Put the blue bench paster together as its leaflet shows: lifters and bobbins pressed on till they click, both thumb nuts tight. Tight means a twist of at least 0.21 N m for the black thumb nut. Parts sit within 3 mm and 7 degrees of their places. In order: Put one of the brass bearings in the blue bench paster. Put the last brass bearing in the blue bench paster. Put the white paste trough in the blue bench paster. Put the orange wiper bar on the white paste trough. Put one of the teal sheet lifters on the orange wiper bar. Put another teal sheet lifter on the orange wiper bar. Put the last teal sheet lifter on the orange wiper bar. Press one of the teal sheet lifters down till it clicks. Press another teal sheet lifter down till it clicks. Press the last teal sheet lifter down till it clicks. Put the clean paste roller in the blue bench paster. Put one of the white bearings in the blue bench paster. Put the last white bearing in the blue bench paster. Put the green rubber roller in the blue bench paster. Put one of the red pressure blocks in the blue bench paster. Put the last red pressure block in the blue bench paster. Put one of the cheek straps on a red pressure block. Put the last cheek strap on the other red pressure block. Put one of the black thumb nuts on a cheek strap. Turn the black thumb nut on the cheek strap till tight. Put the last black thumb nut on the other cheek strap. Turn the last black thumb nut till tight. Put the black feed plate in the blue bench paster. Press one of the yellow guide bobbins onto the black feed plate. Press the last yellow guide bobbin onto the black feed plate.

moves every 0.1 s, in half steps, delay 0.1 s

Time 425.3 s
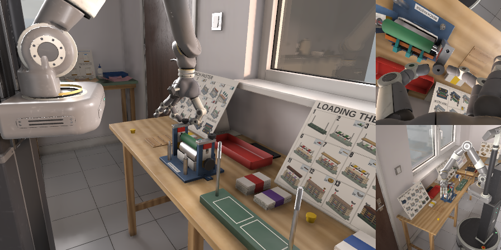C518 R498582496499600499416500555034t500470658i530624657m500527660r470625656e470435443

R500500500500500500500t500500499m500499499
Rt500499498i500497502m500498497r500497503
Rt500502497i500493506m500493495r500494505
Rt500505497i500493506m500490495r500493506
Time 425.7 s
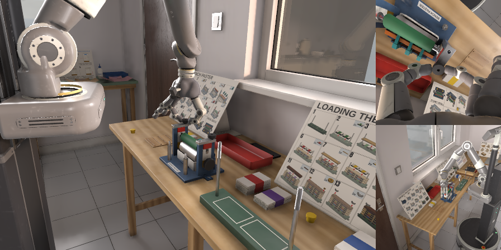C518 R498582496500600500415500553025t500474657i530623658m500522659r470624658e470435442

R500498500500508500500i500492506r500492506
R500498498500544500500t500506498i500492506m500489496r500492506
R502498498500584500500i500492506r500492506
R500498498500600500500t500506498i500492505r500492505
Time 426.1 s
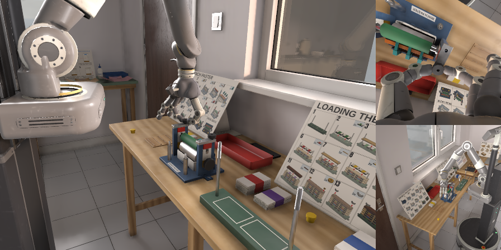C518 R498582496499600500437500578021t500476657i530612667m500520659r470613666e468434444

R500498498500602500500i500492505r500492505
R500498500498602500500i500492505m500489495r500492505
R500498500498602500500i500492505r500492505
R500498500500602500500i500492504r500492505
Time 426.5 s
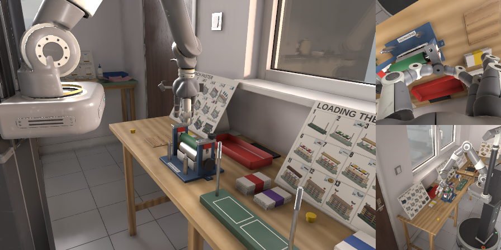C518 R498582496499600499513501599021t500476657i530603673m500520659r470604672e463433450

R500498500500600500500r500492504e471496528
R500498500500600500500
R500498500498602498500i500497501
R500498500498600500500
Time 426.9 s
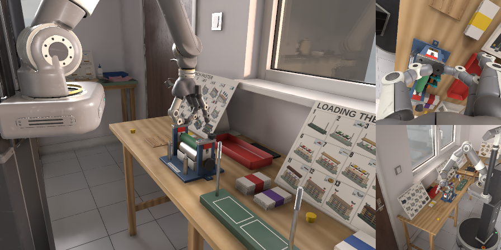C518 R498582496499600500573501568021t500476657i530597675m500520659r470596676e459432454

R500500502500600500500
R500500502500602500500
R500498502498602500500r500499501
R500498502498600500500
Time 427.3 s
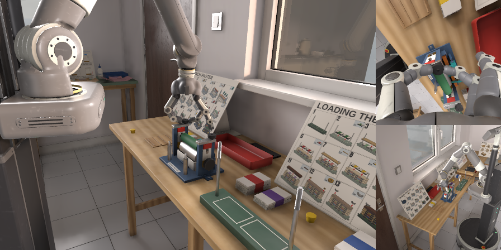C518 R498582496499600500600501495021t500476657i530595676m500520659r470596676e453433460

R500498502500600498500
R500498502500600498500
R500498502498600500500
R500500502498602500500
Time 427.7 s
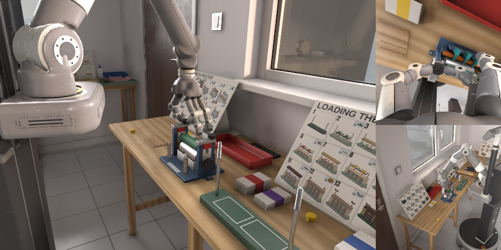C518 R498582496499600500567500425021t500476657i530595676m500520660r470595677e447433466

R502500502498602500500
R502498502500600500500
R502498502500600500500
R502498500498600500500
